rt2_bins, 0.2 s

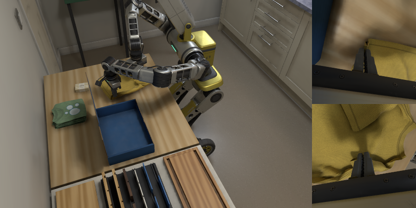R 350 27 50, 0 0 -100, -93 -36 0, 3. L 516 136 41, 0 0 -100, 24 -97 0, 4. Base. Camera 613 1231 1052, -21 -67 -71, -95 32 -2

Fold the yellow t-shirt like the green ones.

0 126 119 128 128 128 114 252 130 124 129 128 128 128 243 128 128 128
